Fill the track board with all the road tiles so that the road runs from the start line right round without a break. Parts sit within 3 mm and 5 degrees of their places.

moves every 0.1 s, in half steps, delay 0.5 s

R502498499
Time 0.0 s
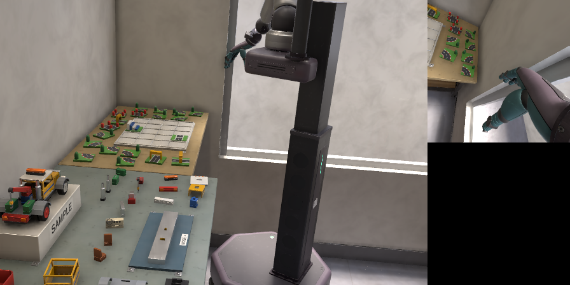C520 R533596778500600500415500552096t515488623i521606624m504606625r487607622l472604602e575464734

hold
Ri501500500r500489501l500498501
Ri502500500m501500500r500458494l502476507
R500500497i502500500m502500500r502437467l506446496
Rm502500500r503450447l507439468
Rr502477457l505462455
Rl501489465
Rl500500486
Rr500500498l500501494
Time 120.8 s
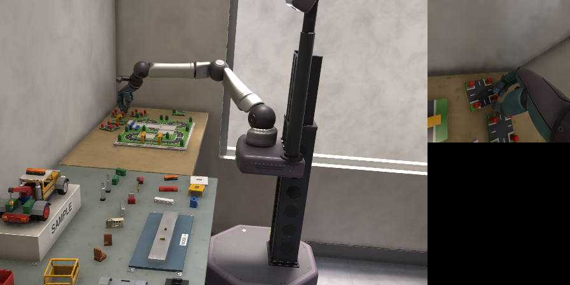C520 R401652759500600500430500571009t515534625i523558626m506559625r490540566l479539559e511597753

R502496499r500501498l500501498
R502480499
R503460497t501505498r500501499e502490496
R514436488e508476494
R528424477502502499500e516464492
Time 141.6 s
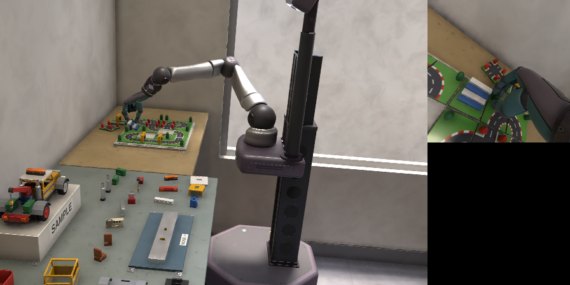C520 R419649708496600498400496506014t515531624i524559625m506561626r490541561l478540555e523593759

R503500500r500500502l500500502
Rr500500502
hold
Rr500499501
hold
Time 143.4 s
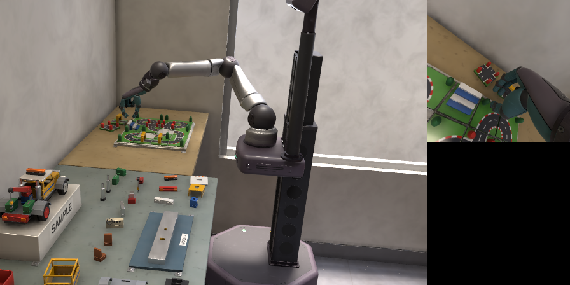C520 R413644715497600499400497508019t515530624i524564625m506564626r490540566l479539559e519595757

hold
hold
R502508499
R500516497502502499500t500504500i500496500m500494499
R500520497
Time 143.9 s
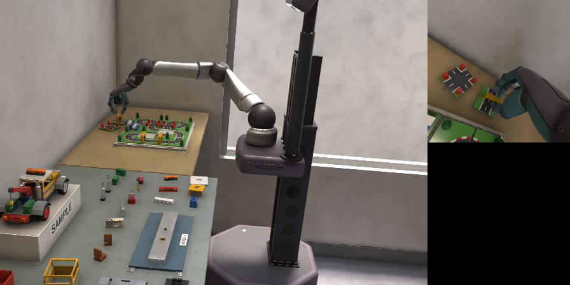C520 R400645727500600499401500512019t515530624i524564625m506564626r490540566l479539559e512599755

R502514496i500495500m500494499
Rt500503500i500495500m500496500
Rt500499500i500497500m500501500
Rt501503499i499499499m500499499
Rt501506498i499499499m499498499r500500497l501500497
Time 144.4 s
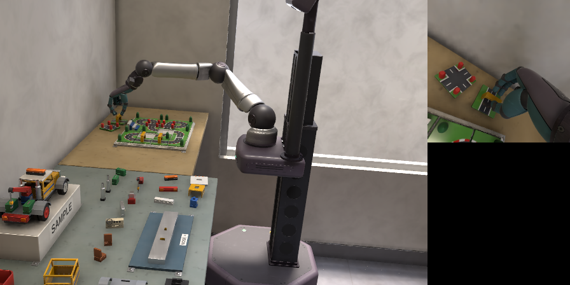C520 R400648727500600500401500513013t515533624i524561625m507560625r490540566l479539559e511600755

Rt501507498
R500496500i500498499m500497499r500500497
R502480499t500505499r500500497l500500498
R503460497l500500498
R513436487r500500497l500500498e505476491
R522422474502498499500l500501498e508468488
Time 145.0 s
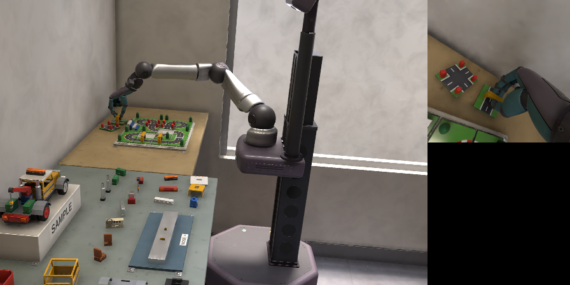C520 R400649727500600500401500513009t515534624i523559625m506558625r490540564l479539558e511600755

R542428447503496497500e514458486
R559446424505496496500r500501498l500501498e518452485
R572472408505496493500e521454485
R577488402505496493500e520456483
R578496400506496492500r499502499e516460482
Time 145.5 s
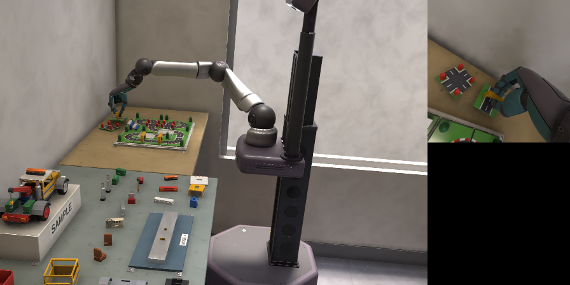C520 R400642726500600500401500513009t515534624i524559625m507558625r490540560l479539555e512596754

R578498400506496492500
R578498400505496493500
R578500400504494492500e504464473
R577500402504494492500e500468472
R574500407504496492500e496470470
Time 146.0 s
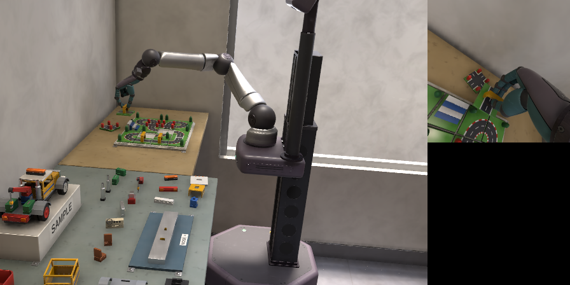C520 R414633709504600504401503510009t515534624i524559625m507558625r490541558l478541552e517586750

R559498424503496495500e494474471
R544498447e495482478
R524498472502498499500
hold
hold
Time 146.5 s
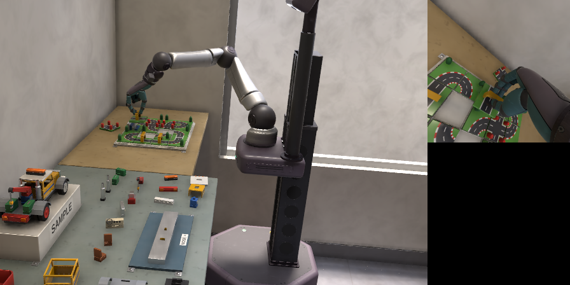C520 R430633687509599508401508507009t515534624i524558625m507558625r490542557l478541552e518578744

hold
hold
hold
hold
hold
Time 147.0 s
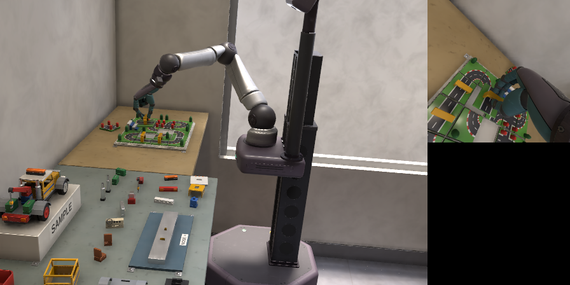C520 R437633678511599510401510505009t515534624i524558625m507558625r490542557l478541552e518575742

hold
R504522502502498496500
R506544500505498493500
R506558500e482514500
R506554500t499505498i500499500m499496498e484516503
R503540500
R502524499
R496510495
R495502494498500504500
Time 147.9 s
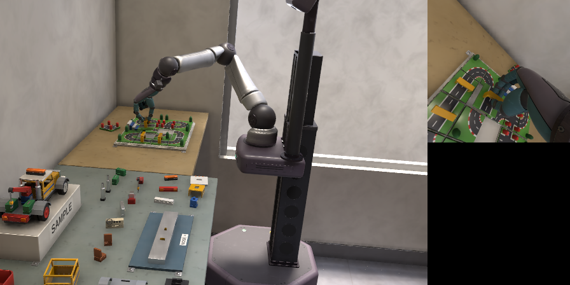C520 R438639678514598512401513505009t515534624i524558625m507558625r490542557l478541552e516576741

R500506500490500513500
R509508508482500523500t500504499m500497499
R513508513483500520500t500502500i500499500m500499500
R508502506t501499500i500502500m500501500
R504498502t500497500i500504500m500503500
